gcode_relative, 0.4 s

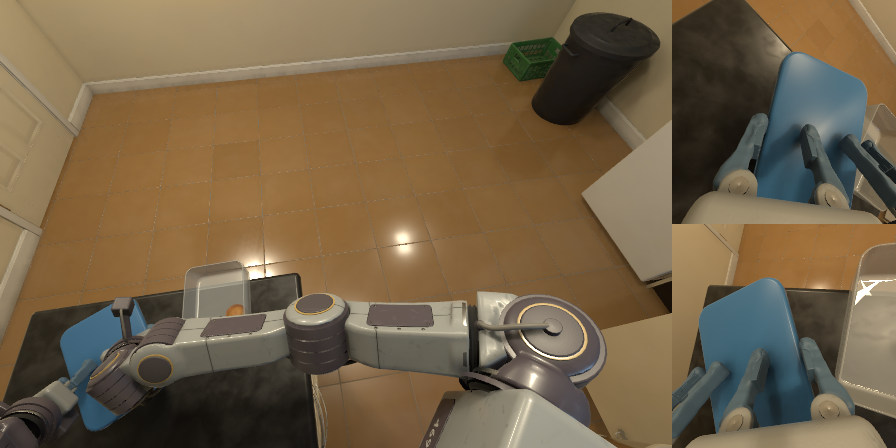R 550 91 1025, 63 -6 -77, -33 -92 -20, 33. L 585 195 1026, 53 -35 -78, -32 -93 20, 35. Base. Camera 199 -54 1613, 29 -40 -87, -81 -58 0

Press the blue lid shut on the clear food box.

T1 G91 G1 X0.0 Y0.0 Z0.0 A0.0 B0.0 C0.0 S30.5
T2 G91 G1 X0.0 Y0.0 Z0.0 A0.0 B0.0 C0.0 S32.3
M100 (base) -7.6 11.9 -2.4
